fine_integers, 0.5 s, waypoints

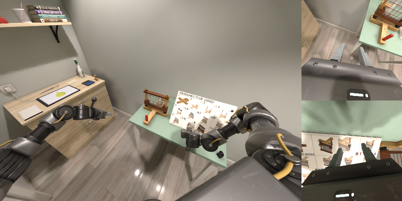R 433 -465 861, 58 -48 -66, 52 84 -15, 58. L 731 62 979, 50 -50 -70, -70 -71 1, 43. Base. Head -23 39. Camera 129 -34 1521, 71 -30 -63, -39 -92 0
43305,-46489,86126,5629,22670,-4605,5779,73130,6158,97854,24535,-10018,10250,4299,0,0,0,-3982,6834

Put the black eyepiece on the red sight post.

27691,-55974,86958,4259,25641,-2662,5779,73168,6236,97818,24542,-10013,10248,4299,1,0,-3,-3978,6833
